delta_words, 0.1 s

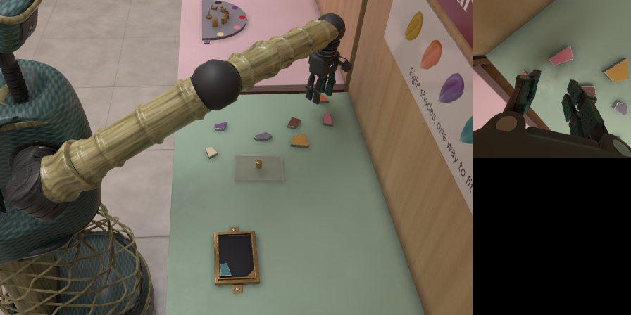R 279 968 1270, 0 100 0, -72 -1 -69, 52. Base. Camera 1052, 1 71 71, 100 -1 0

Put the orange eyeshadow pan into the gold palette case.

R right 19 down 16 away 38 cw 10 tipright 1 B500500500
